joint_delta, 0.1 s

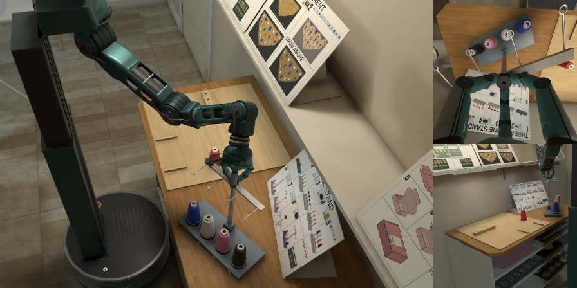R joints 46 57 65 -39 -102 -125, 429 -457 323, 0 -1 -100, 44 90 -1, 21, tips 0 -22 152, 16 9 151, -15 8 151. Torso joints 770. Base. Camera 90 -1262 1440, 21 64 -74, 96 -28 4

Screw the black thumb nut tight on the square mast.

R501502495499498506485t500511495i489493494m511492494 B500500500
